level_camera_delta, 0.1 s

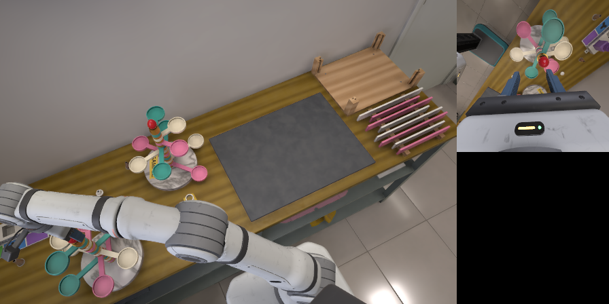R -449 799 214, 0 100 0, -95 0 32, 55. Base. Camera 1193, -4 87 48, 100 5 0

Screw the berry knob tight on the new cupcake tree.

R522488494500500500500
